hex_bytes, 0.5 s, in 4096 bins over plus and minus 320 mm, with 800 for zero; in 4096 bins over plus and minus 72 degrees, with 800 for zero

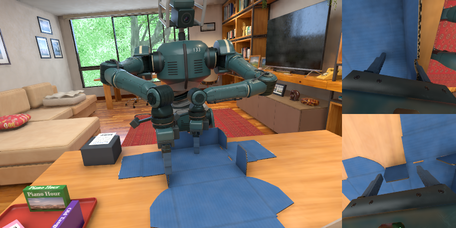R -38 315 539, 0 100 -1, -13 1 99, 92. L 83 363 725, -2 100 0, 21 0 98, 69. Base. Camera 377, -2 29 96, 100 7 0

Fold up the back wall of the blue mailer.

7FF8EA7607CE8018022EF8017FA7EF79E81C8025CF800800800
